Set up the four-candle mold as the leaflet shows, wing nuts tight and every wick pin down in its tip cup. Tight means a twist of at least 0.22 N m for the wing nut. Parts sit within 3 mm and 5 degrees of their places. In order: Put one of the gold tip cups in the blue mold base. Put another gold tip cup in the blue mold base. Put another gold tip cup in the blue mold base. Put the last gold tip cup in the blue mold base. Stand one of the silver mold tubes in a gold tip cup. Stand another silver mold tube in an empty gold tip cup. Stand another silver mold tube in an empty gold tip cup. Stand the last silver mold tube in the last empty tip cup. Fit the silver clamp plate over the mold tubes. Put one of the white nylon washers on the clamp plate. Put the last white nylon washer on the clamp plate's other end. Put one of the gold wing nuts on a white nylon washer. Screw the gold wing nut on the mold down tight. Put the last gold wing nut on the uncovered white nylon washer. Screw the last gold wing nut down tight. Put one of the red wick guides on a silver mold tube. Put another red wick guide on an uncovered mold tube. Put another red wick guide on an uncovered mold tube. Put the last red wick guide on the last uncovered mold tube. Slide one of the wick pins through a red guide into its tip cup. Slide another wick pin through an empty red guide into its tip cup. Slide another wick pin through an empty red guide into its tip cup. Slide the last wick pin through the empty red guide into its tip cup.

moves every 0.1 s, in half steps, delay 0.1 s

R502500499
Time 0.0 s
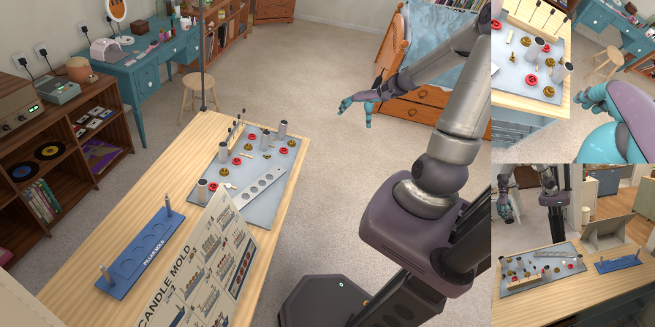C544 R615653477500600500424500565096t515488623i521606624m504606625r487607622l472604602e633537402

B502502505
B506509518
B512518534
R493498495 B517526549
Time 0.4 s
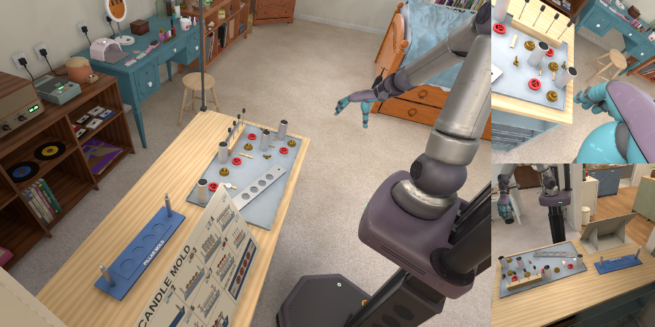C544 R606653475500600500421500561096t515488623i521606624m504606625r487607622l472604602e627537401

B521531560
B522534565
B522534565
B520531560
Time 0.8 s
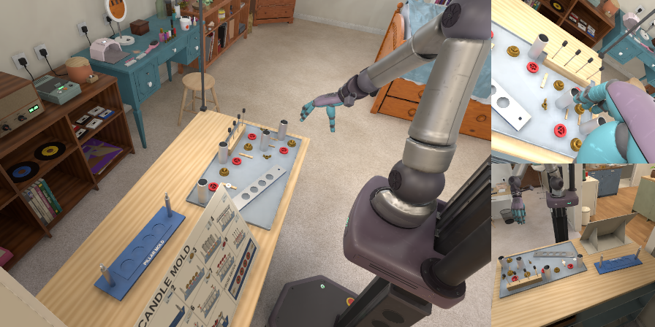C544 R573653462500600500412500547096t515488623i521606624m504606625r487607622l472604602e610537394

B517525551
B512518537
B507510520
hold
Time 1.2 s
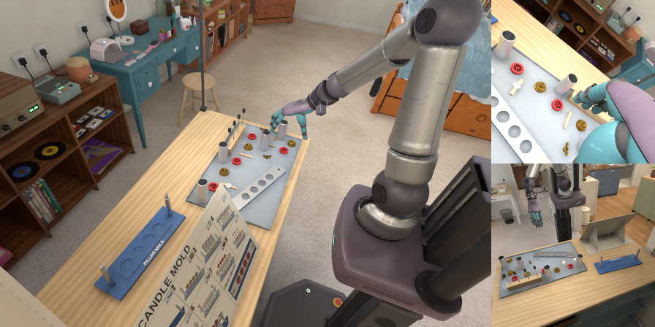C544 R547653447501600500406500534096t515488623i521606624m504606625r487607622l472604602e591537384

hold
hold
hold
hold
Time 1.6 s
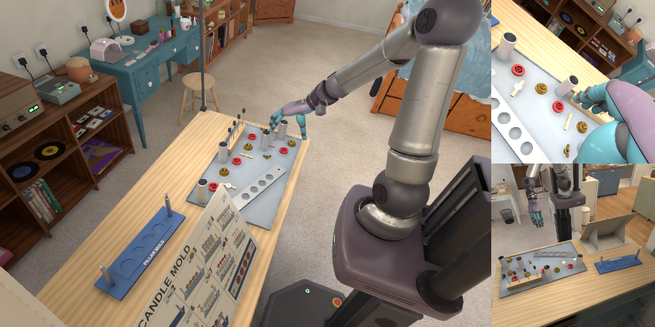C544 R548653448500600500406500534096t515488623i521606624m504606625r487607622l472604602e591537384

hold
hold
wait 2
Ri501500500r500492501l500499501
Ri502500500m501500500r500462496l502480507
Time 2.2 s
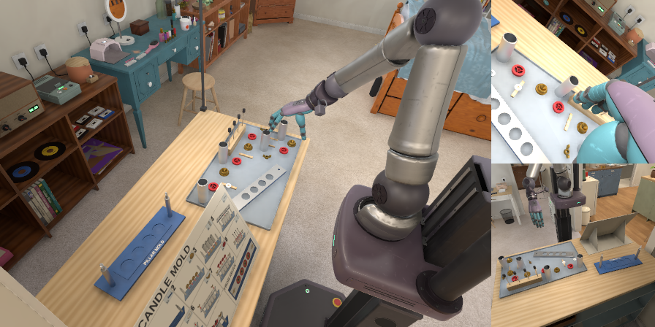C544 R548653448500600500406500534096t515488623i521606624m504606625r487607622l472604602e591537384

Ri502500500m502500500r502437471l505448498
Rm502500500r502446450l507437471
Rr502473451l505458452
Rr501495473l502487461
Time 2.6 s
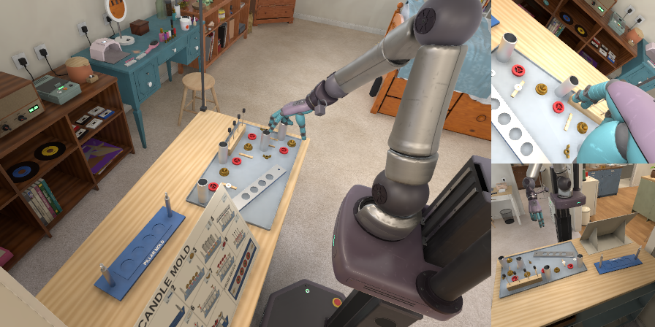C544 R548653448500600500406500534096t515488623i523606624m506606625r489541584l478543589e591537384

Rl500500485
Rr500501497l501500498
R500508512500502500500t500511501i501485501m500488500l501500497
R498522537500504500500t500512501
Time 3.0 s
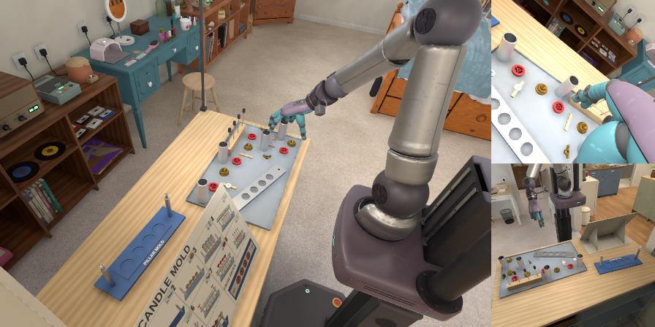C544 R548653448500600500406500534096t515488623i523605624m506606625r490540567l479538563e591537384

R494538566500508500500t500513501i500487500m500488500
R492552592500512500500t500512500i500489500m500488500
R490560607500514500500t500513500i500488500m500488500
R491566613500516500500t500512500i500488500m500488500
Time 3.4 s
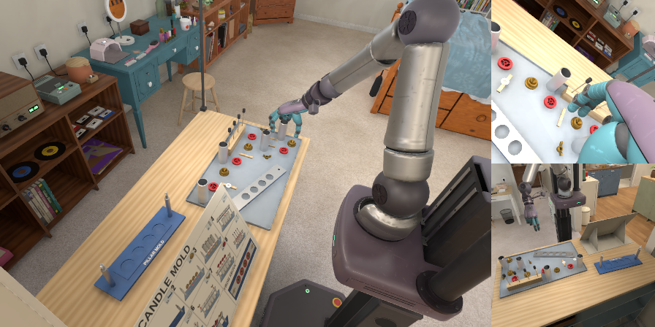C544 R547659459500600500408501539067t515505624i524586626m506589625r490541566l479539560e589541394

R492566615502516500500t500511500i500495500m500489500e483568600
R492568615502516500500t500503500i500496500m500495500
R490566615502514502500t500502500m500496500
R490566615502516502500t500499500i500499500m500499500
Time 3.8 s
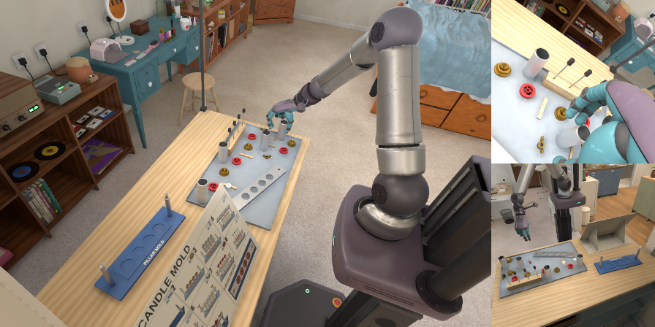C544 R545672481500600499412501548046t515515624i524576625m506577625r490541566l479539560e584555414

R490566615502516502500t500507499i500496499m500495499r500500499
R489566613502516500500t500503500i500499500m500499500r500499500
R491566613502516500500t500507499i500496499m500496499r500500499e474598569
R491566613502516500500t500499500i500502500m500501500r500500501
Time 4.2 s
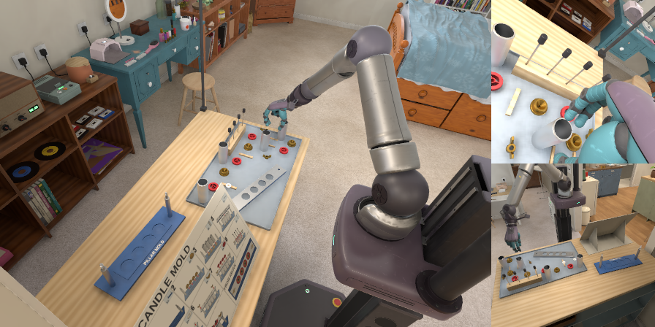C544 R543682498500600499416501554040t515519624i524574625m506574625r490540566l479539559e580566424

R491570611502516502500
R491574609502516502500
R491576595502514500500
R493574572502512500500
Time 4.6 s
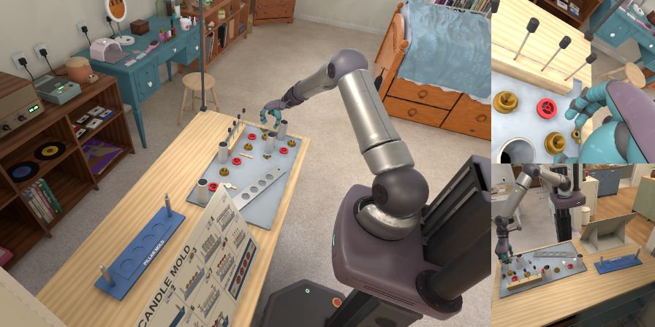C544 R541696519500600499422501562041t515519624i524575625m506575625r490540566l479539559e574590436

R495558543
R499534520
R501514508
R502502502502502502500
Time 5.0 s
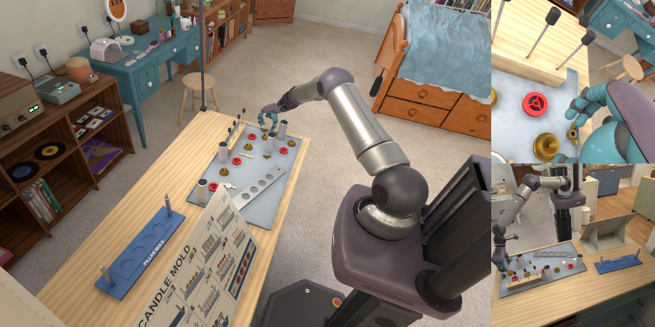C544 R541704525500600499424501565041t515519624i524576625m506575625r490540566l479539559e573600439

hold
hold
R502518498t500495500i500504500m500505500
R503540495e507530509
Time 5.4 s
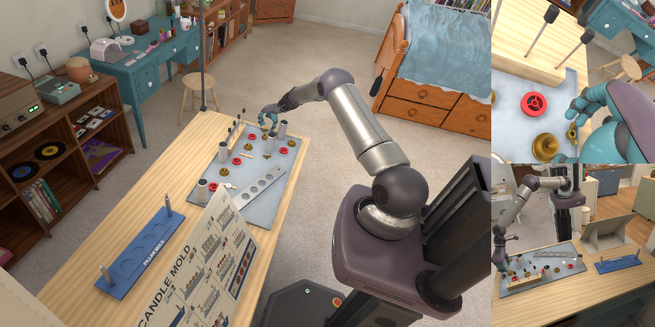C544 R541704525500600500424500565042t515519624i524576625m506575625r490540566l479539559e573600439

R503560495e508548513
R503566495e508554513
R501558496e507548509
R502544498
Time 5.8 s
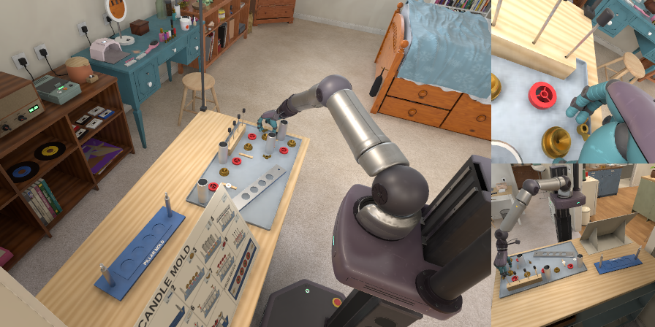C544 R541714525500600500424500565050t515514624i524579625m506580625r490540566l479539559e574606440

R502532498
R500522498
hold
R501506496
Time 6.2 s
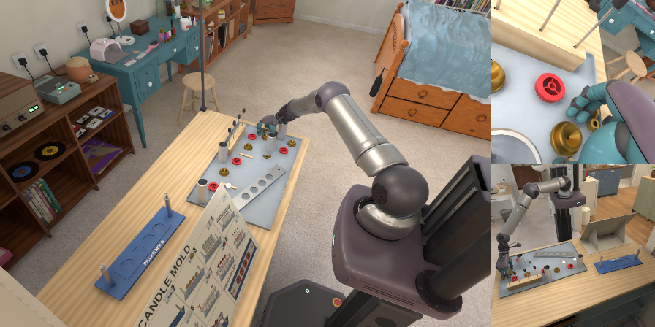C544 R541719525500600500424500565051t515513624i524579625m506579625r490540566l479539559e575612441

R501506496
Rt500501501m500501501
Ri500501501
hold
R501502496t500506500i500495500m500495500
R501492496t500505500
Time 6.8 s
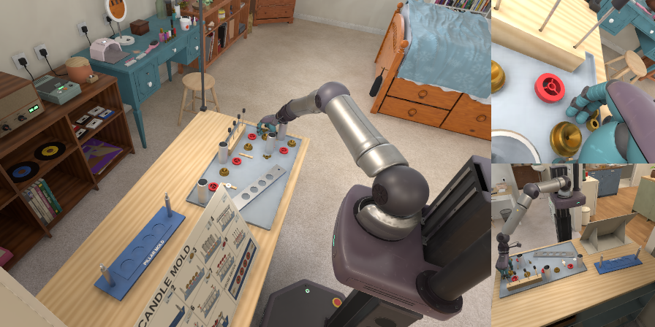C544 R541719525500600500424500565051t515514625i524580626m506579625r490540566l479539559e574612441

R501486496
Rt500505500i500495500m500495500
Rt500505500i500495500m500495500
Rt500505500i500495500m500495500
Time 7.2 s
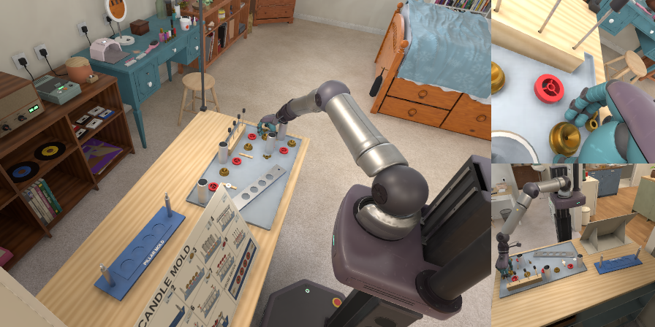C544 R541718525500600500424500565041t515518625i524574625m506574625r490540566l479539559e574611441

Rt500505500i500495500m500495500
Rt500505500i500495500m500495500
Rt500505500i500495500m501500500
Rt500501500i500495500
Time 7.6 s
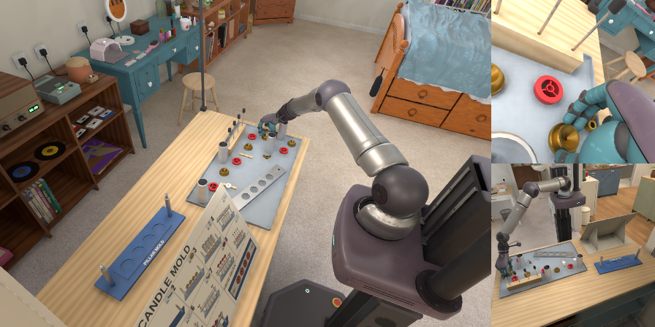C544 R541717525500600500424500565029t515524625i524568625m506569626r490540566l479539559e574610441

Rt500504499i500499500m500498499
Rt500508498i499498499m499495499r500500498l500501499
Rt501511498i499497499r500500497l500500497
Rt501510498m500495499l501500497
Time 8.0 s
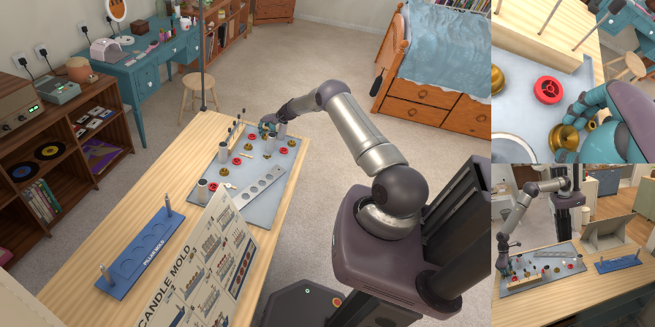C544 R541717525500600500424500565027t515525625i524566625m506569626r490540565l479539559e574610441

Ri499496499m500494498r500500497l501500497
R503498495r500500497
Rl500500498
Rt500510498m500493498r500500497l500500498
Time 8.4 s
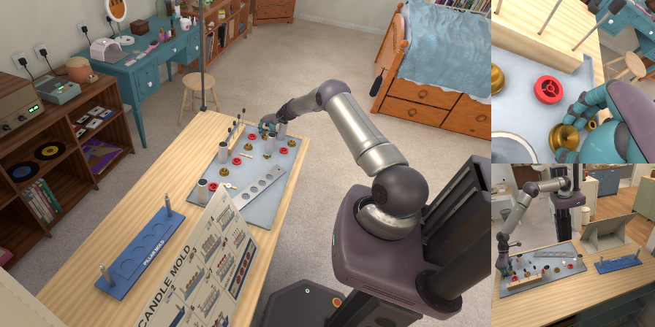C544 R541717524500600500424500565027t515526625i523566625m506569626r490540561l479539555e575610441

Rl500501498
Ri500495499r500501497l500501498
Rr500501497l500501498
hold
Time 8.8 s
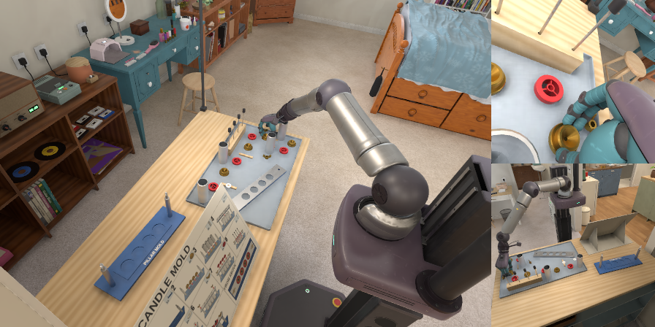C544 R541717524500600500424500565027t515526625i524566625m506569626r490541559l479540553e575610441

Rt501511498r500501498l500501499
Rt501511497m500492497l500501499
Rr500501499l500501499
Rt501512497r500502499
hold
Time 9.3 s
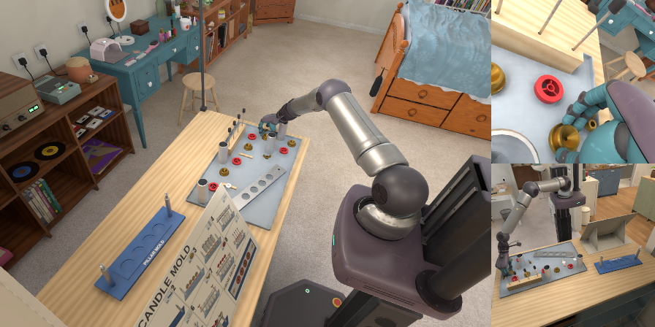C544 R541717524500600500424500565026t515526624i524566625m506569626r490542556l478542551e575610441

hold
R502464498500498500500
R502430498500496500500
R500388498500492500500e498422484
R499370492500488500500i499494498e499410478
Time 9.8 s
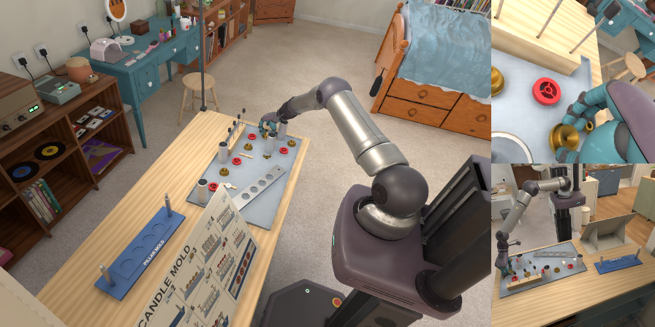C544 R541713524500600500424500565025t515526624i524566625m506568625r490543556l478542551e574607440

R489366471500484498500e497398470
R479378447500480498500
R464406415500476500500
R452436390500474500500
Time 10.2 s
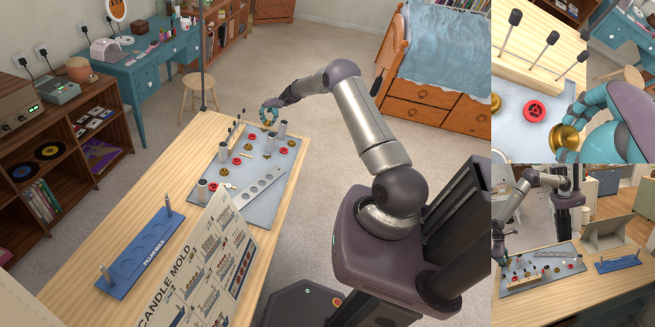C544 R540692521500600500419500558025t515526624i524565625m506567625r490543556l478542551e574590436

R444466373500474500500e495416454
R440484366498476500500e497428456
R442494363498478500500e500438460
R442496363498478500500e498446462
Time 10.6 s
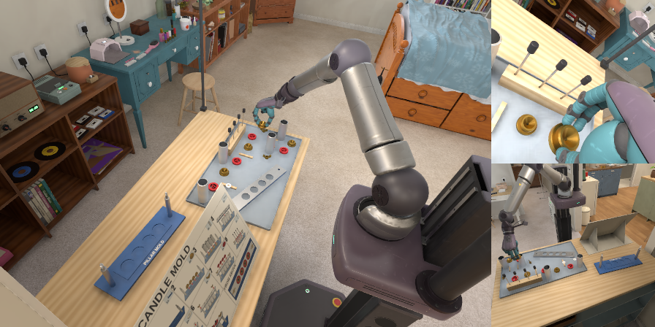C544 R531685502500600501411500546025t515526624i524565625m506567625r490543556l478542551e573575428

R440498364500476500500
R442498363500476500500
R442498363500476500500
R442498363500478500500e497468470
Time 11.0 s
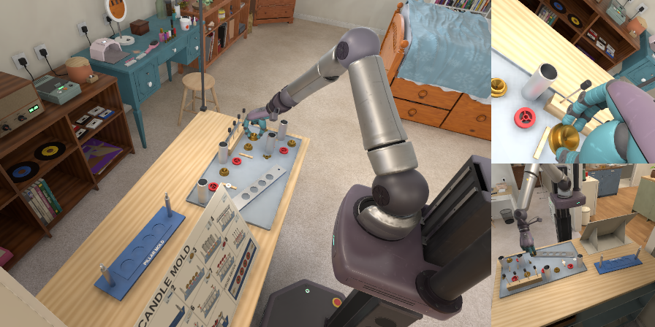C544 R521685480500600501406500534025t515526624i524565625m506567625r490543556l478542551e573566422

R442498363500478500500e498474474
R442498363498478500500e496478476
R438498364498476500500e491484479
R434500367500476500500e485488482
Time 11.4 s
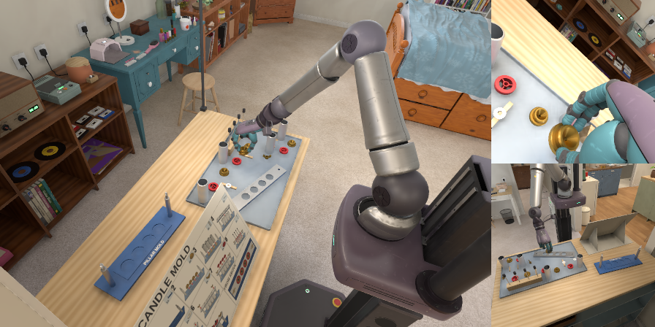C544 R511685458500600501402500522025t515526624i524565625m506567625r490543556l478542551e573561417

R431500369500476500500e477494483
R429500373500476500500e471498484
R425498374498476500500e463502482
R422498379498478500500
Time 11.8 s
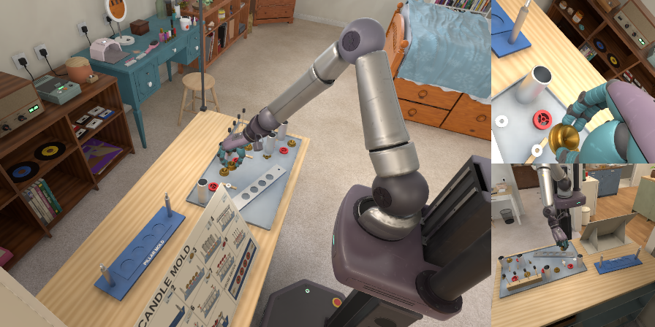C544 R499685436500600500400500508025t515526624i524565625m506567625r490543556l478542551e570560414

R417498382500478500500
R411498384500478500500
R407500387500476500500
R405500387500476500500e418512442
